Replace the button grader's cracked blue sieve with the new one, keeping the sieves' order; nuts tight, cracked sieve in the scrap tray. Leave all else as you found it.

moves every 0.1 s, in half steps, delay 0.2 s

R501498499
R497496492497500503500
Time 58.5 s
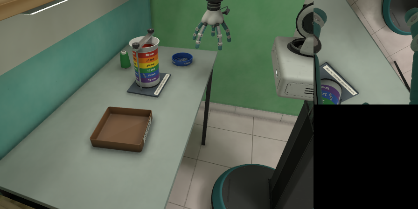C538 R566613515500600500468500405158t500410647i585472647m553573647r447573647l415472647e614482457

R488494478495498506500
R473490459491496510500
R458484440487496518500
R450480427483494522500
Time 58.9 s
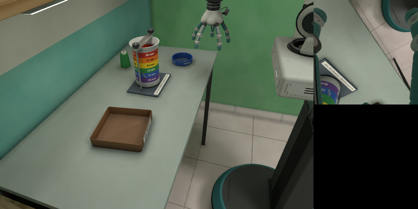C538 R563612512497600497469496405158t500410647i585472647m553573647r447573647l415472647e615482457

R446480420481492523500
R443480418480494525500
R443480418480494525500
R443478418480494525500
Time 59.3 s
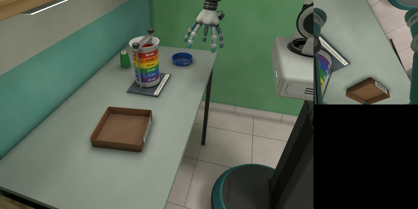C538 R551609495482597485475480405158t500410647i585472647m553573647r447573647l415472647e616481452

R443478418480494525500
R446480420481494526500
R449482426483494525500
R459484441485496519500
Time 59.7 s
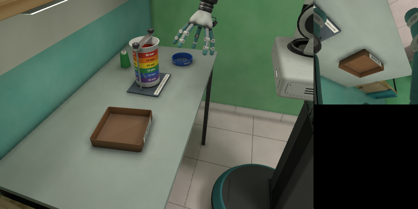C538 R536604475464588469486462409158t500410647i585472647m553573647r447573647l415472647e617480448

R473490459489496515500
R485494478
R495496493497500503500
hold
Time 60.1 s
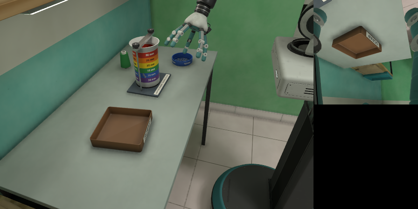C538 R529601465456582462493454411158t500410647i585472647m553573647r447573647l415472647e616480447

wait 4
R504498501
hold
hold
R503498503500502500500
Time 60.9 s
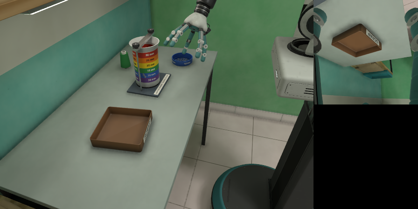C538 R528601465456581461493454412158t500410647i585472647m553573647r447573647l415472647e616480447

R500498508498510496500
R498498514498520490500
R497498519495526487500
R497496521495528487500
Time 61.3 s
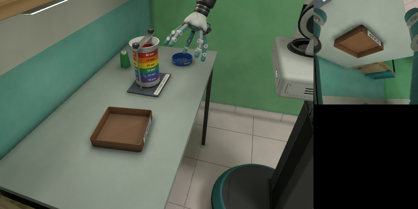C538 R528601467456582464484453413158t500410647i585472647m553573647r447573647l415472647e616480446

R497498524497530486500
R495498523495532487500
R494498521497532489500
R495498523497530489500
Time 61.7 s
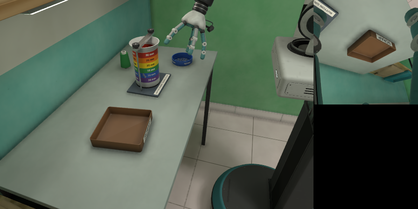C538 R527601471457585470463453420158t500410647i585472647m553573647r447573647l415472647e616480446

R495498523497530489500
R495498523497532489500
R495498520497532492500
R497498521497532492500
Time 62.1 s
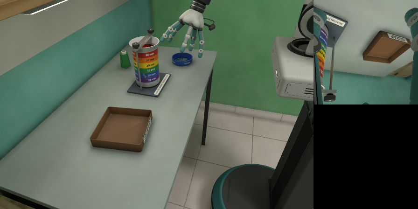C538 R525601476458588477441455433158t500410647i585472647m553573647r447573647l415472647e615480447

R497498521497532492500
R495498523497532492500
R495498523497532494500
R495498523497532494500
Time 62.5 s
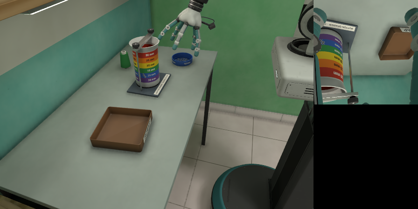C538 R524601481460590485424458450158t500410647i585472647m553573647r447573647l415472647e615480446

R497498521497532494500
R497498521498532496500
R495498523498532496500
R495498523497534497500
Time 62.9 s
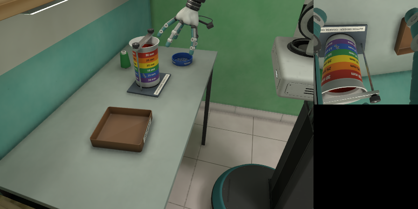C538 R522601487461592494412461474158t500410647i585472647m553573647r447573647l415472647e614480447

R495498523497534497500
R497498521499532499500
R497498521499532499500
R497496521497534500500
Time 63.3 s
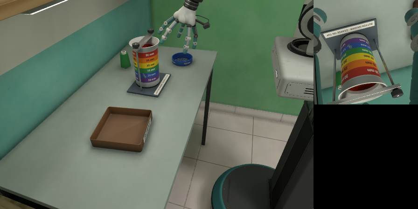C538 R521601492462593501407462495158t500410647i585472647m553573647r447573647l415472647e613481447

R495498523497534500500
R497500521499532501500
R498498520499530501500
R498496517499526501500
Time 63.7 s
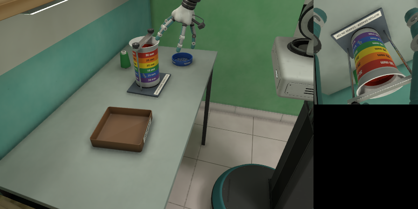C538 R520601497464593509410463522158t500410647i585472647m553573647r447573647l415472647e611481448

R499498510500514500500
hold
hold
hold
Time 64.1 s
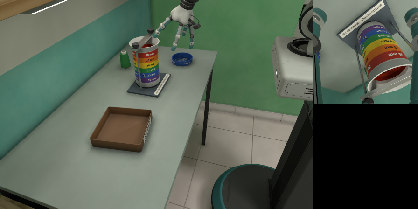C538 R519601500465593513413463533158t500410647i585472647m553573647r447573647l415472647e610481448

Ri502500499l498500499
Ri509497496l491497496
Ri513496493l487496493
Ri516495490l484495490
Ri513496492l487496492
Ri512496491l488496491
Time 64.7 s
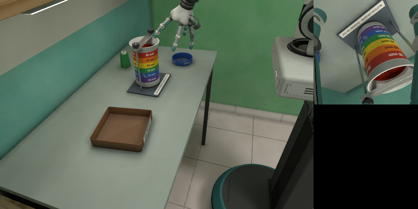C538 R519601499465593513413463533158t500410647i593470643m553573647r447573647l407470643e610481448

Ri509497493l491497493
Ri507497494l493497494
hold
R496498504i502499498
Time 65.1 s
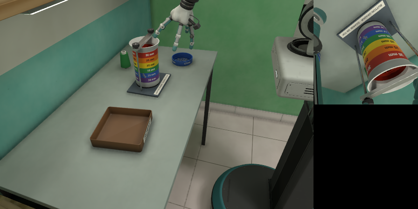C538 R519601499465593513413463532158t500410647i609465632m553573647r447573647l391465632e610481448

R482500508
R467504513
R450506519
R440506524
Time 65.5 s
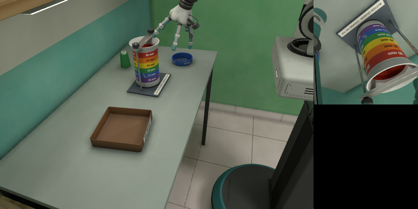C538 R517601500465593513413463532158t500410647i612463629m553573647r447573647l387463629e609482449

R437506524500500500500
R439506522
R439506522500500500500
R439508522499500499500
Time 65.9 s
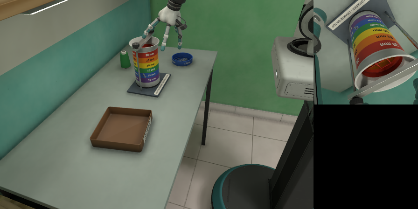C538 R502603506466593513413463533158t500410647i612463629m553573647r447573647l387463629e596489455

R442508522498500496500
R450512519497500492500
R462516514495500485500
R474518511492500479500
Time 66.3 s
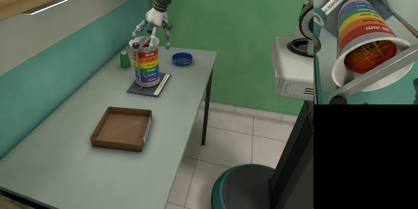C538 R489605511469594512412467533158t500410647i612463629m553573647r447573647l387463629e585497461

R482516508490500475500
R490512505490500472500
R497506503492500476500
R500502500494500483500
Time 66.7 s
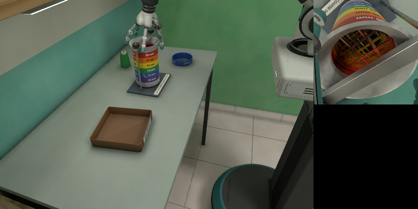C538 R484609513485599505407484535158t500410647i612463629m553573647r447573647l387463629e575509465

hold
R503498500
hold
hold
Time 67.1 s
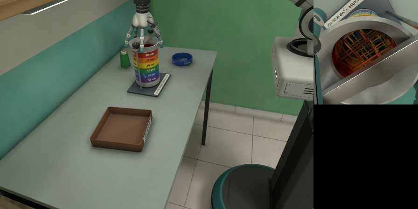C538 R483610513496600501406496535158t500410647i612463629m553573647r447573647l387463629e571513467

Rt500504500m498497500r502497500
Rt500507500m496494500r504494500
Rt500510500m495492500r505492500
Rt500510500m494492500r506492500
Rt500509500m494492500r506492500
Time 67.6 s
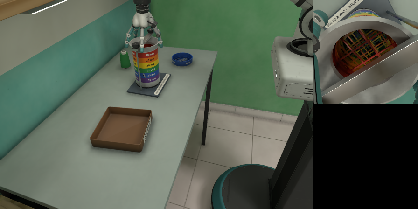C538 R483610513496600501406495535152t500416647i612463629m550568647r450568647l387463629e571513467

Rt500500501m501501499r506492499
Rt500500502m497497501r502498501
Rt500514503i496502504m491487503r507491502l504502503
Rt500529502i494502505m484478502r513482502l506502505
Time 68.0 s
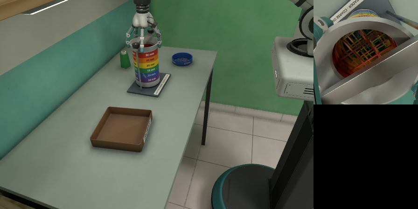C538 R483610513496600501406495535141t500419647i612463629m547564646r455561646l387463629e571513467

Rt500532501i494502505m483476502r515479502l506502505
Ri494502505r515478501l506502505
Rt500528501i494502505l506502505
Ri494502504m484475502l506502504
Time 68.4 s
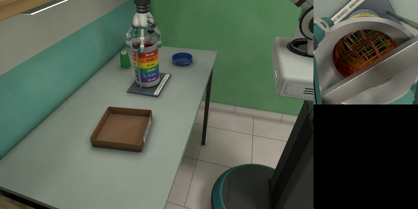C538 R484610513496600501406496535138t500423647i607465634m545563647r456561647l392465633e571513467

Ri494502504l506502504
Ri494502504l506502504
R506496500i493502504m485475502r514478502l507502504
R511496497i493502504l507502504
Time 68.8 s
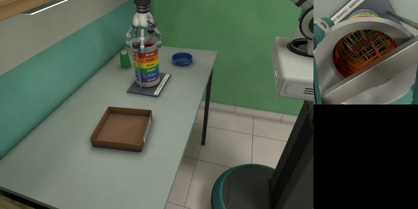C538 R484610513496600501406496535137t500422647i600467639m545563647r456561647l400467639e571513467

R520496493i494502503l506502503
R527496492i495502503m485473502l505502503
R531496490
R528496490t500524501r515475501
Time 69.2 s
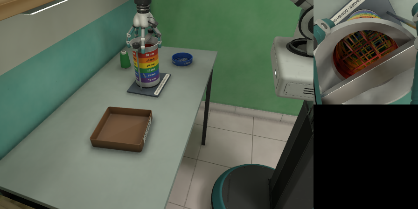C538 R484610512495600502406495535138t500424647i593470643m545564647r456562647l407470643e573512466

R522496493
Ri499500500m484471501
R511498497
hold
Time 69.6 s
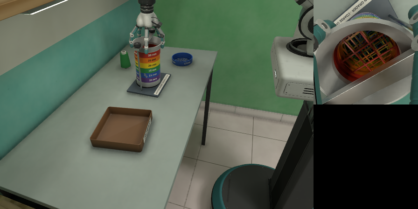C538 R488610511494600502407493535137t500426647i590471645m546564646r456562647l411471645e576508465

hold
R514494497
R515490495
R515488495
R515486495
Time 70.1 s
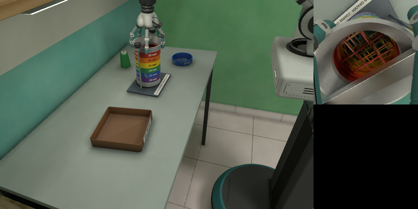C538 R488610511493600502407493535137t500426647i589471645m546564646r456562647l411471645e576507465

hold
hold
hold
hold
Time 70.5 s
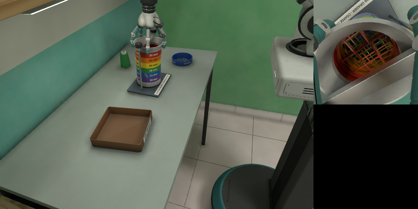C538 R490610510493600502407493535137t500425648i589471645m546564646r456562647l411471645e577506464

hold
hold
hold
hold
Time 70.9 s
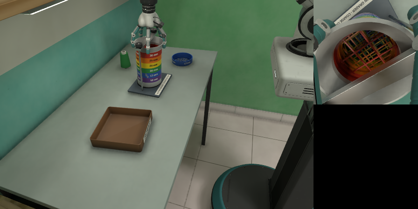C538 R490610510494600502407493535137t500425648i589471645m546564646r456562647l411471645e577506464

R514484497498500496500
R521482495498500493500
R522480493m485471502r516476501
R524480492t500525501m483475502r516477501
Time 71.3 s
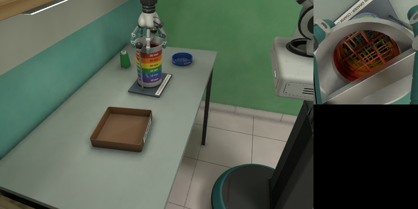C538 R491610510494600502407494535137t500425648i589471645m546564646r456562647l411471645e578505464

R525480493497500492500
R521476495
hold
R506474500
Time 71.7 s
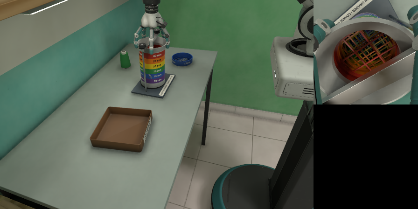C538 R495610508497600501406496535137t500425648i589471645m546564646r456562647l411471645e579503463

R503460500
hold
hold
R500476500
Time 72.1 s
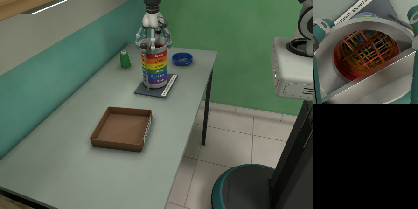C538 R496609508498600501406498535137t500424648i589471645m545564646r456561647l411471645e580503463

hold
R503476500
hold
R506478500
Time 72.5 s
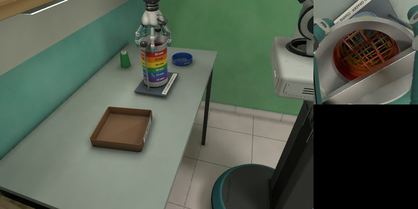C538 R495608508498600501406498535137t500424648i589471645m545563647r456561647l411471645e580503463

R514478497
R524478492
R531478487499500499500
R532478489
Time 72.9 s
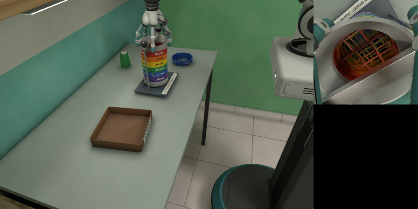C538 R496607508498600501406498535137t500424648i589471645m545564647r456561647l411471645e580502463

R531478490
R531478490
R531480490
R532480489
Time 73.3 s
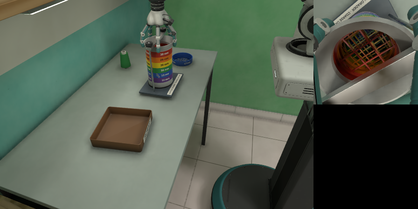C538 R502607506499600500406499535137t500424648i589471645m545563647r456561647l411471645e584498461

R532480489
R528480490
R517484494
R508490497
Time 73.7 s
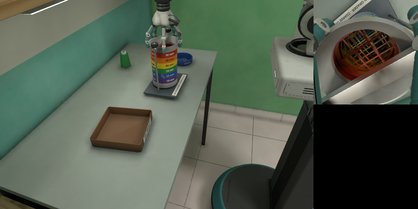C538 R509607504499600501406499535137t500424648i589471645m545563647r456561647l411471645e588495459

R503494500
R503492500
R504486498
hold
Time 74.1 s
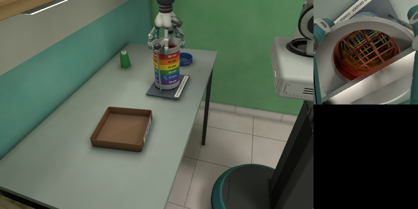C538 R511609503499600500406499535137t500424648i589471645m545563647r456561647l411471645e589494459

hold
hold
R501486499500500500500
R504488498
R504490498501500501500
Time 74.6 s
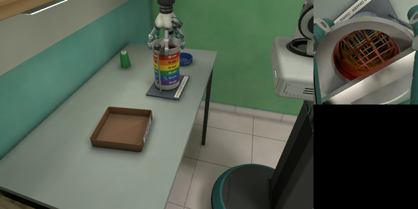C538 R511610503498600501406498535137t500424648i589471645m545563647r456561647l411471645e589494459

R504492498
hold
hold
hold
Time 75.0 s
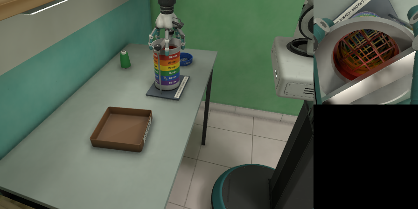C538 R511610503497600501406497535137t500423648i589471645m545563647r456561647l411471645e589494459

R501496499500500500500
R501500499
R499502501
R493504502
R489504503
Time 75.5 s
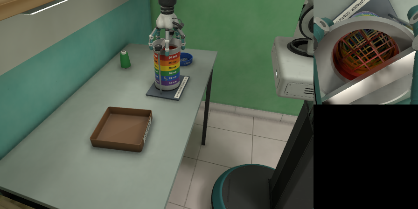C538 R511610503496600501406496535136t500423647i589471645m545562647r456560647l411471645e589494459

R490504505m484479502r515481502
hold
R500502500
hold
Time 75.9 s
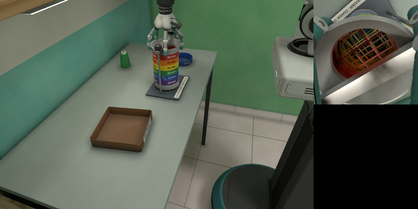C538 R509610503496600501406496535135t500422647i589471645m545561647r456559647l411471645e588495460

hold
hold
R503502500499500499500
hold
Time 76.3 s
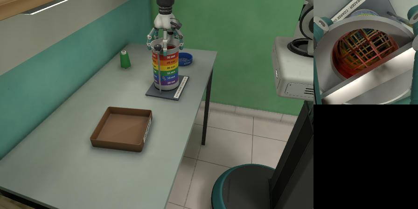C538 R509610503496600502406496535136t500422647i589471645m545561647r456559647l411471645e587495460

R503480500500500500500
hold
Rm484477502r516479501
hold
hold
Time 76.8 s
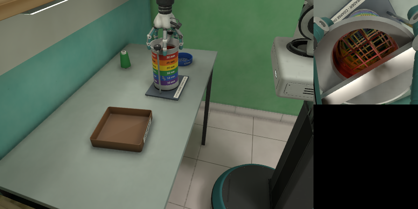C538 R509610503496600502406496535136t500422647i589471645m545562647r456560648l411471645e588495459

R504480498
hold
hold
hold
